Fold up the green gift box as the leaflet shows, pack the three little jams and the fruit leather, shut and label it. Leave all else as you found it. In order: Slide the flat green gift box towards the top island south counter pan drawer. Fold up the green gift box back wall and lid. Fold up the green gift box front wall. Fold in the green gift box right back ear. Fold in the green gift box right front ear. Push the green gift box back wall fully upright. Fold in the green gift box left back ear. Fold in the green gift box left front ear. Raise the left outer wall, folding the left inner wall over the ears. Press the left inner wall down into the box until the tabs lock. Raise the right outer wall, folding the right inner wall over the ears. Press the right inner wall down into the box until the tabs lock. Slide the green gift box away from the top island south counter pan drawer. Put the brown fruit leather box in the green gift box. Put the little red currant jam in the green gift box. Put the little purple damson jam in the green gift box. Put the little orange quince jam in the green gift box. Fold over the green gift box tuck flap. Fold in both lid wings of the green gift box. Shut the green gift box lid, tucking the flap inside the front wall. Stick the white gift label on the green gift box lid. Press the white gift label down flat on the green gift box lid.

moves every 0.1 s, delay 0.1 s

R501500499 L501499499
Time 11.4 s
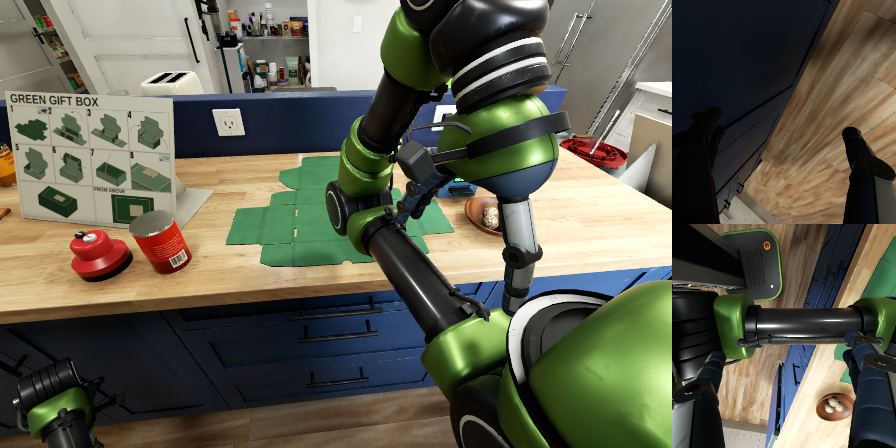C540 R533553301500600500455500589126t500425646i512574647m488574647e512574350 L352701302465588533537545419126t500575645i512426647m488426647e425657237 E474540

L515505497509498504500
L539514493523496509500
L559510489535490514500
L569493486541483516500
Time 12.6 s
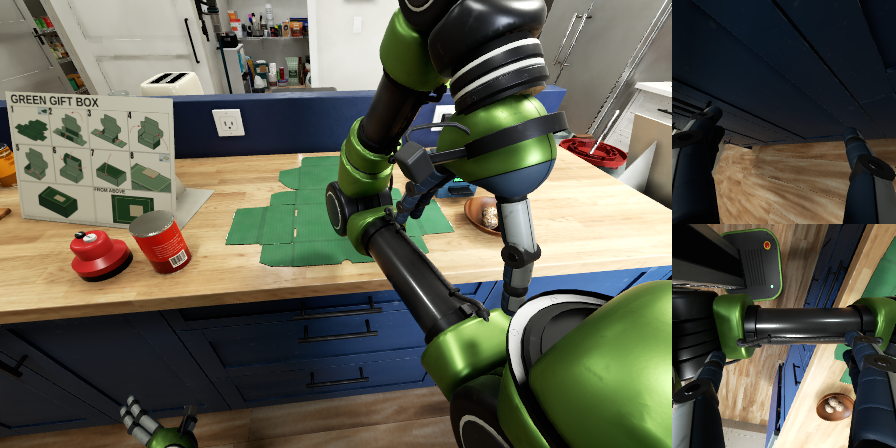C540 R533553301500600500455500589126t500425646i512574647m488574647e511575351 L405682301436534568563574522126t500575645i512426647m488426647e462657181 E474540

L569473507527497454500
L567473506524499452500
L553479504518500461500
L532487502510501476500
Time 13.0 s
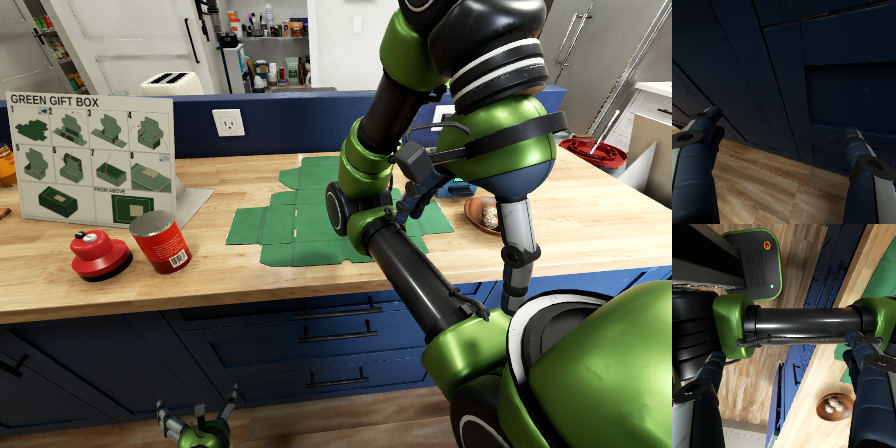C540 R533553301500600500455500589126t500425646i512574647m488574647e511575351 L428673303452541578588523542126t500575645i512426647m488426647e458652169 E474540

hold
L504498501502501497500
hold
hold
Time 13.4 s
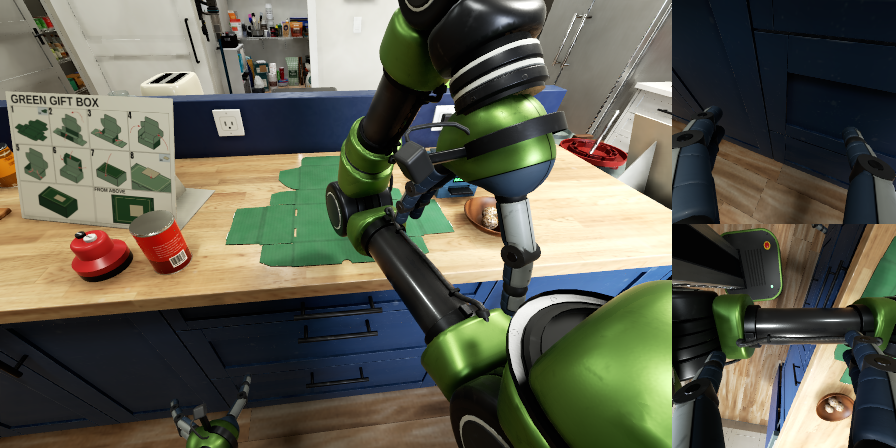C540 R533553301500600500455500589126t500425646i512574647m488574647e511575351 L434671304458542580590507543126t500575645i512426647m488426647e457651167 E474540

hold
R500499499
R500497499 L500498499
R500494499e500495500 L500494499e500495501
R500490499e500491500 L500490499e500490500
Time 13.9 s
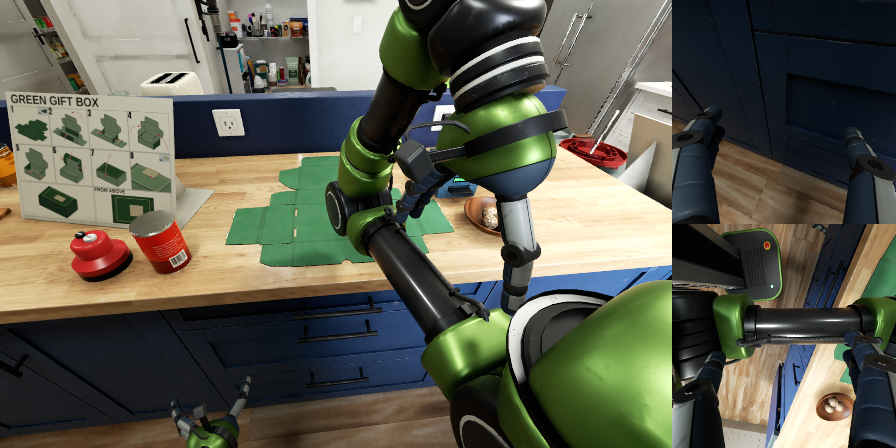C540 R533552301500600500455500589126t500425646i512574647m488574647e511574351 L434671304459542581590507543126t500575645i512426647m488426647e457651167 E474540

R501486499e500487500 L500485499e499485501
R501482499e500483500 L501482500e499482501
R501478499e500479500 L501478500e499478501
R500474499e500474500 L501474500e500475501
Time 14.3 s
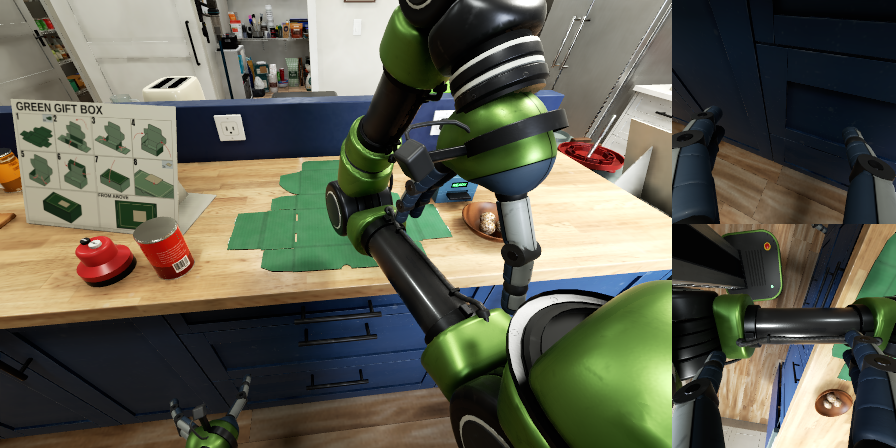C540 R533552301500600500455500589126t500425646i512574647m488574647e511575351 L434671304459542581590507543126t500575645i512426647m488426647e457652167 E474540

R500470498e500471500 L500470499e500474501
R500468498e500468500 L500467499e500474501
R501469499e500469500 L500468499e500474501
R501471499e500472500 L500471499e500474501
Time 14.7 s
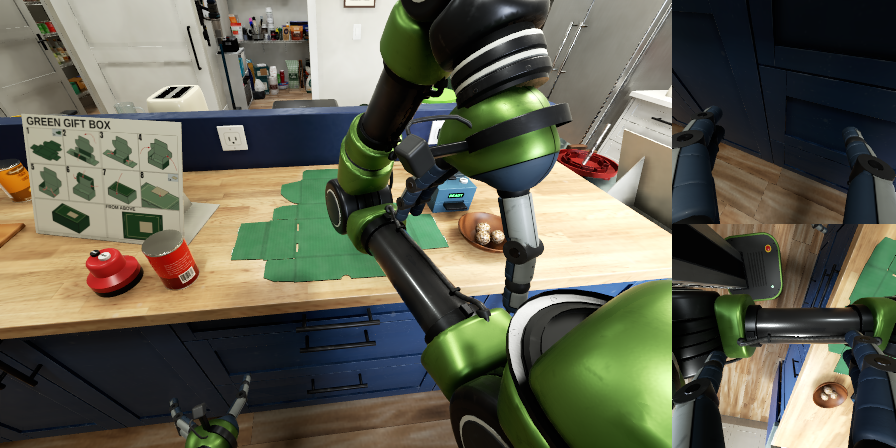C540 R533551301500600500455500589126t500425646i512574647m488574647e511574351 L434670304459542581590507543126t500575645i512426647m488426647e457652167 E474540

R500473499e500474500 L500474499e500474501
R500474499e500475500 L500474499e500474501
R500474499e500474500 L500474499e500474501
R501475499e500475500 L500474499e500474501
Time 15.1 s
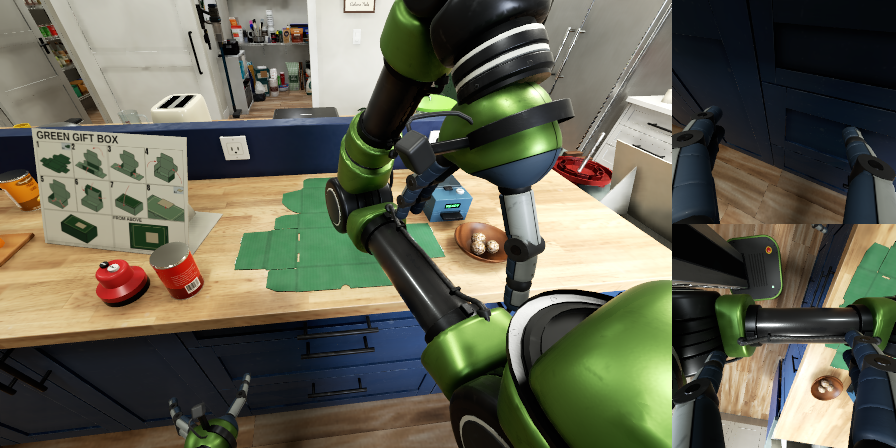C540 R533551301500600500455500589126t500425646i512574647m488574647e511574351 L434669304459542581590507543126t500575645i512426647m488426647e457652167 E474540

R501474499e500474500 L501474499e500474501
R501474499e500475500 L501474500e499474501
R500472499e500473500 L501473500e499474501
R500473498e500474500 L500473499e500474501
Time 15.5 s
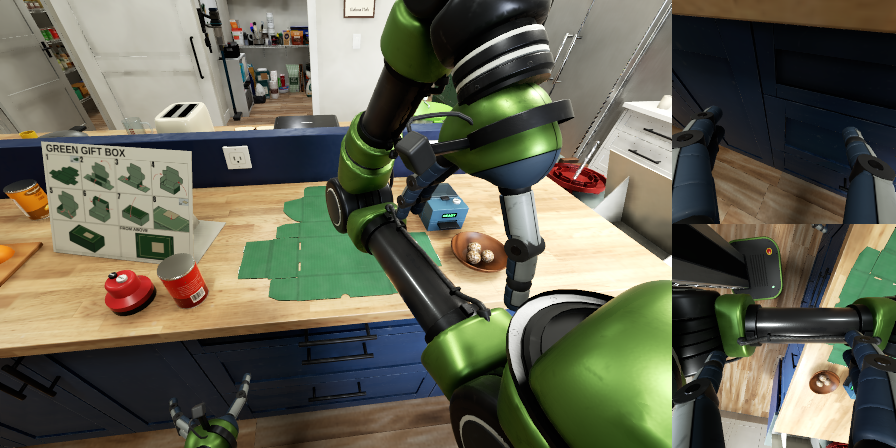C540 R533551301500600500455500589126t500425646i512574647m488574647e511574351 L434669304459542581590507543126t500575645i512426647m488426647e457652167 E474540

R500474498e499474500 L500474499e500474501
R500475498e500475500 L500474499e500474500
R500473499e500474500 L500473499e500474501
R501473499e500474500 L500472499e500474501
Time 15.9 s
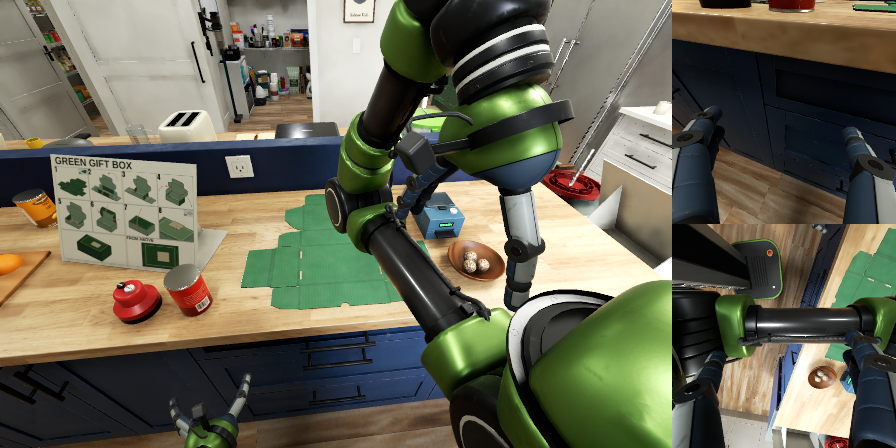C540 R533551301500600500455500589126t500425646i512574647m488574647e511574351 L434669304459542581590507543126t500575645i512426647m488426647e457652167 E474540

R501473499e500474500 L500473499e500474501
R501474499e500475500 L500474499e500474501
R500474499e500475500 L501474499e500474501
R500475499e500475500 L501474499e500474501
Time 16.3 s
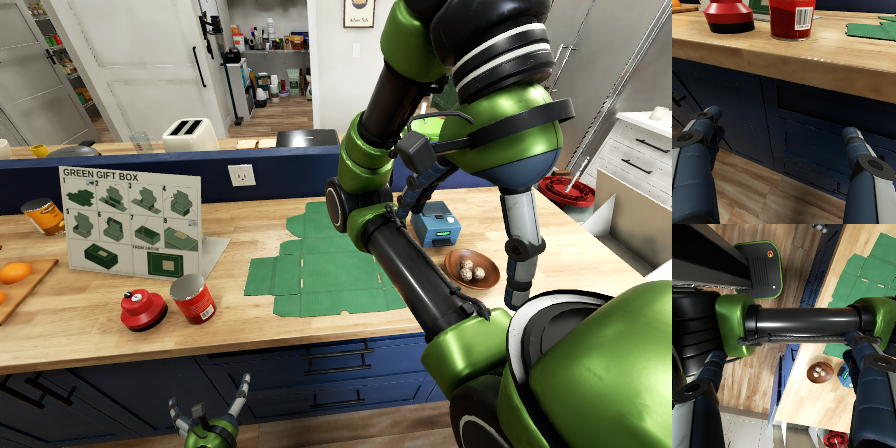C540 R533551301500600500455500589126t500425646i512574647m488574647e511574351 L434669304459542581590507543126t500575645i512426647m488426647e457652167 E474540

R500473499e500474500 L501473499e500474501
R501473498e500474500 L500473499e500474501
R501474498e500474500 L500474499e500474501
R501474498e500474500 L500474499e500474501
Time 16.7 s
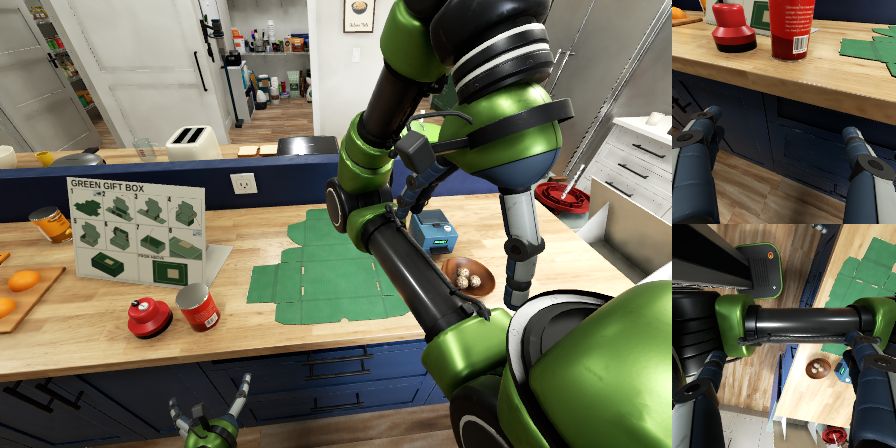C540 R533551301500600500455500589126t500425646i512574647m488574647e511574351 L434669304459542581590507543126t500575645i512426647m488426647e457652167 E474540

R500474499e500476500 L500475499e500474501
R500474499e500475500 L500474499e500474501
R500474499e500475500 L500473499e500474501
R501474499e500474500 L500473499e499474501
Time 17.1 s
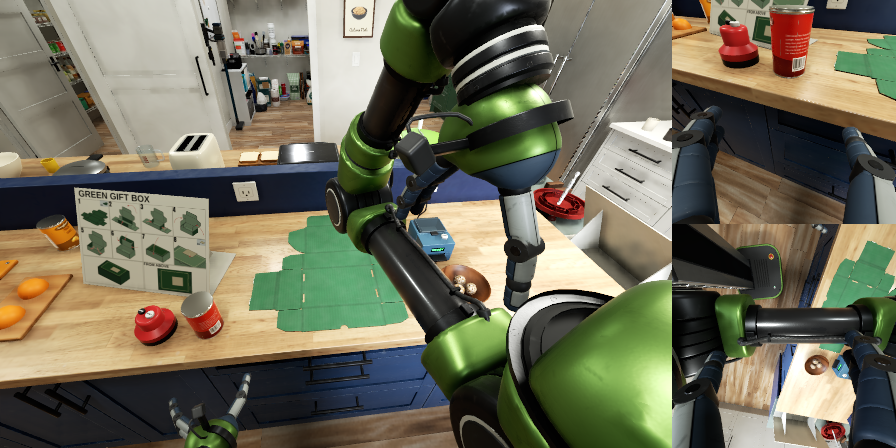C540 R533551301500600500455500589126t500425646i512574647m488574647e511574351 L434670304459542581590507543126t500575645i512426647m488426647e457652167 E474540

R501472499e500473500 L501472499e499474501
R501473499e500474500 L501474499e499474501
R500474498e500474500 L501474500e500474501
R500474498e500475500 L500474499e500474501
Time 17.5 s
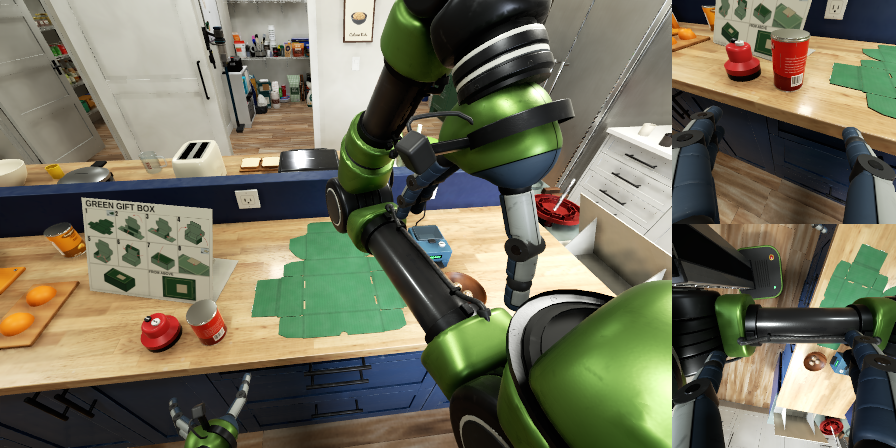C540 R533551301500600500455500589126t500425646i512574647m488574647e511574351 L434669304459542581590507543126t500575645i512426647m488426647e457652167 E474540

R500474498e500474500 L500473499e500474501
R501473499e500474500 L500473499e500474501
R501474499e500474500 L500473499e500474501
R501475499e500476500 L500475499e500474501
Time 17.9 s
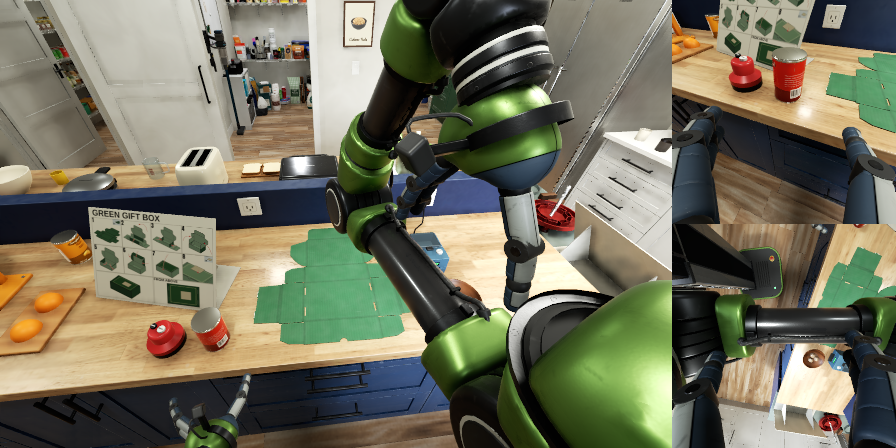C540 R533551301500600500455500589126t500425646i512574647m488574647e511574351 L434669304459542581590507543126t500575645i512426647m488426647e457652167 E474540

R500479499e500480500 L500479499e500474501
R500483498e500484500 L501483499e500478500
R500487498e500488500 L501487499e499484500
R501491498 L501491499e499491501
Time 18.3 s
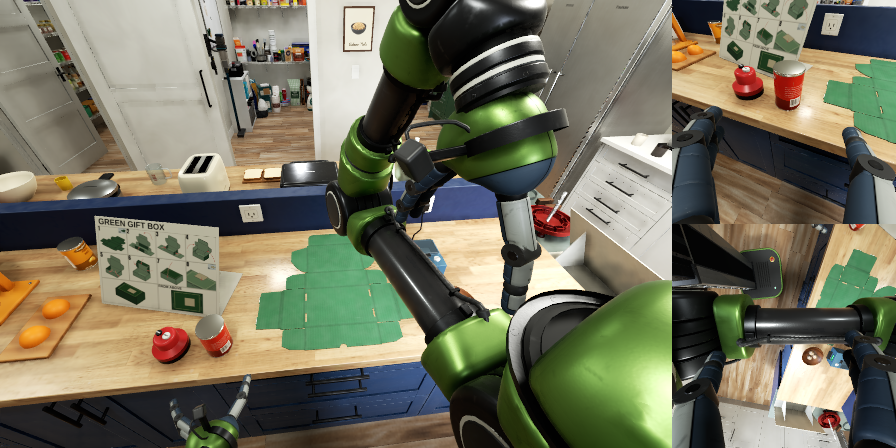C540 R533552301500600500455500589126t500425646i512574647m488574647e511575350 L434671304458542581590507543126t500575645i512426647m488426647e457652167 E474540

R501495499
hold
hold
hold
hold
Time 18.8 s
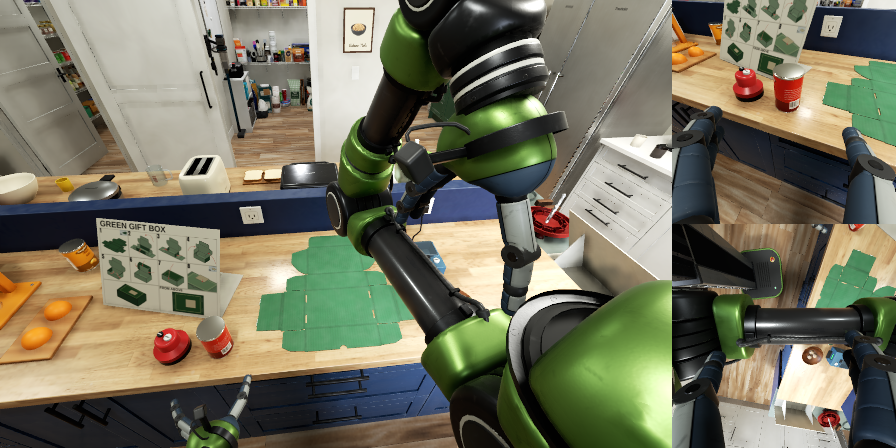C540 R533553301500600500455500589126t500425646i512574647m488574647e512575350 L434671304459542581590507543126t500575645i512426647m488426647e457651167 E474540

R500499498 B497498493
B490495479
B483491462
B476487448
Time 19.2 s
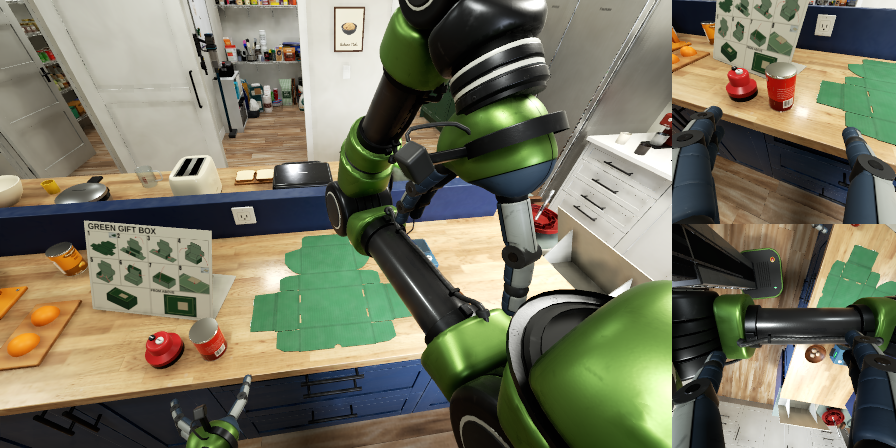C540 R533552301501600499455501589126t500425646i512574647m488574647e511574350 L435671303459542581590507542126t500575645i512426647m488426647e459651165 E474540

B472485438
B470484434
B471485436
B474486443
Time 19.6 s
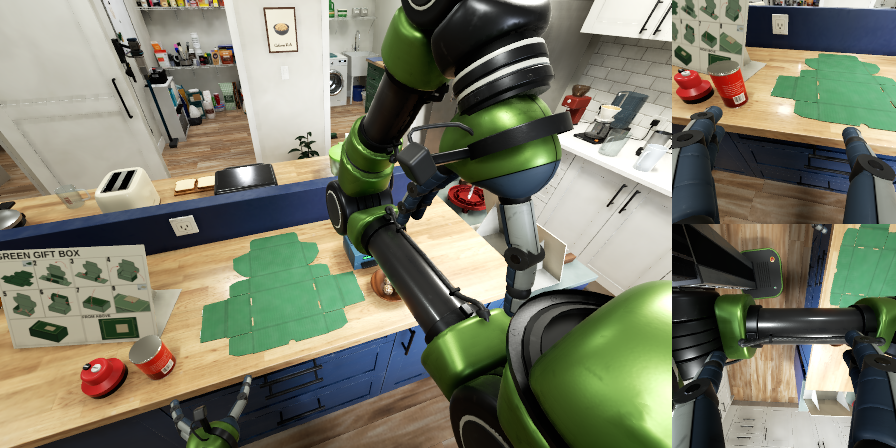C540 R533553301500600500455500589126t500425646i512574647m488574647e506574351 L433671304458542581590508543126t500575645i512426647m488426647e455651166 E474540

B480489455
B487493471
B495498487
hold
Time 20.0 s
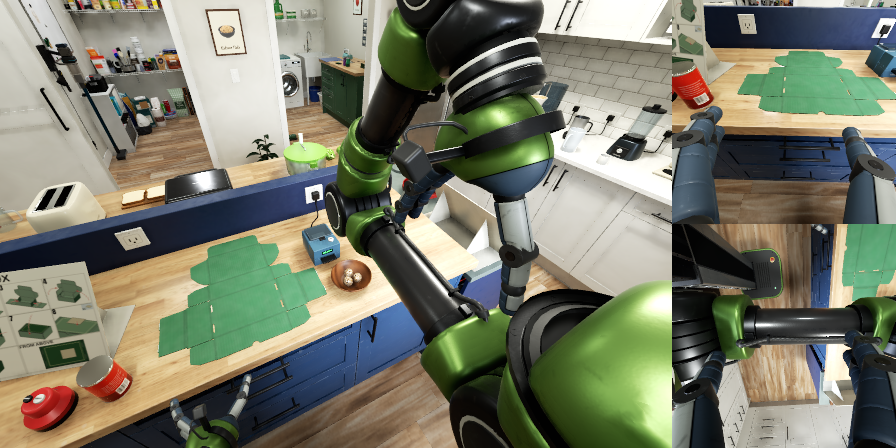C540 R532553301500600500454500589126t500425646i512574647m488574647e508575351 L433671304458542581590508543126t500575645i512426647m488426647e455651167 E474540

hold
hold
hold
hold
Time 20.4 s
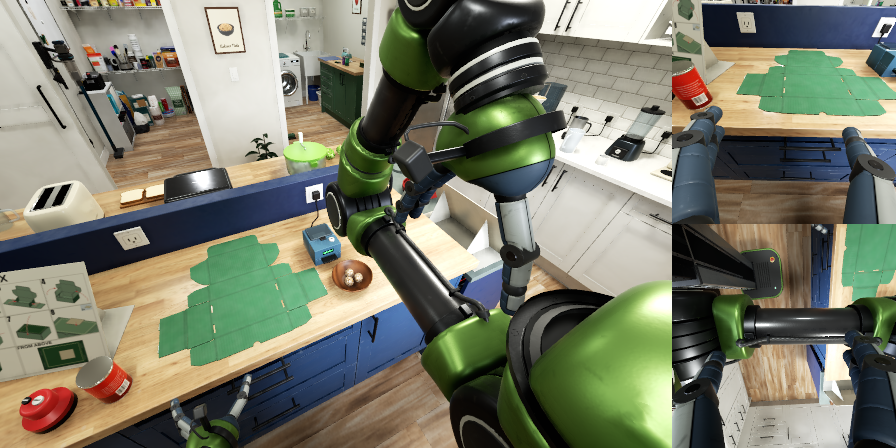C540 R533553301500600499455501589126t500425646i512574647m488574647e512574350 L434671304459542581590507543126t500575645i512426647m488426647e458651166 E474540

hold
hold
hold
hold
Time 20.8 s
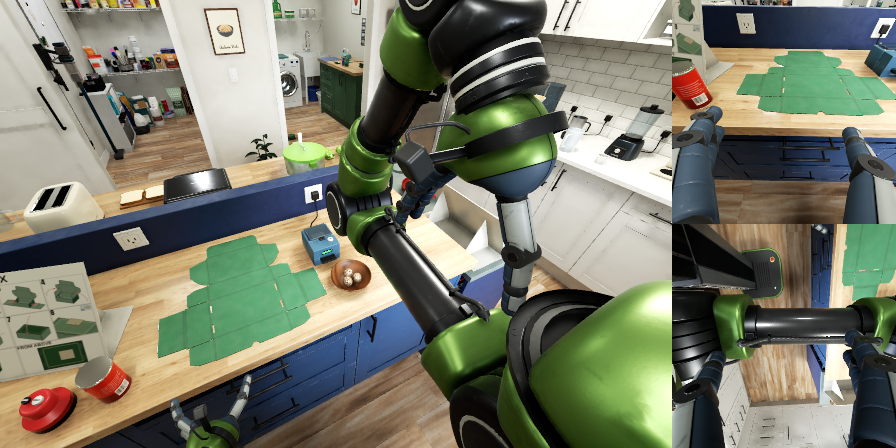C540 R533553301500600500455500589126t500425646i512574647m488574647e511574351 L434671304459542581590507543126t500575645i512426647m488426647e456651167 E474540

R496483500483501496500 L504500515
R492466502466503492500 L509500528500501500500
R487455509453504489500 L509499528
R482454519449504488500
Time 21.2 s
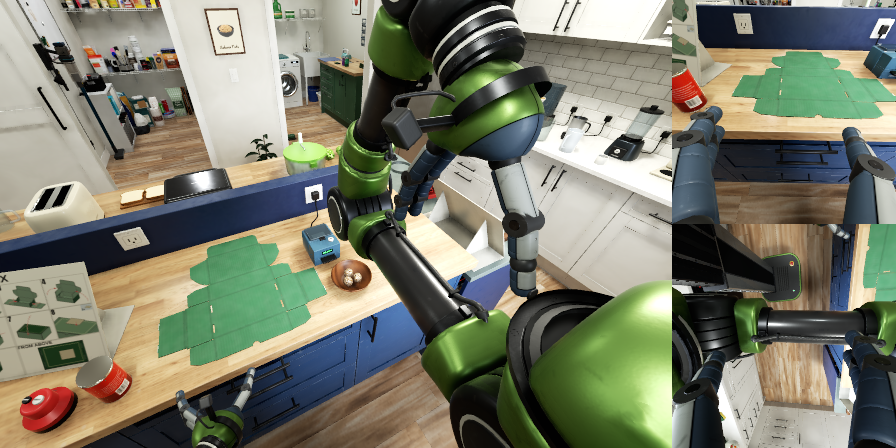C540 R531546301506597477457523587126t500425646i512574647m488574647e512577351 L435671310459542581590507542126t500575645i512426647m488426647e454653171 E474540

R477458528447503488500
R474463534447502488500
R471473542447502489500 L501499498
R468483549447502489500
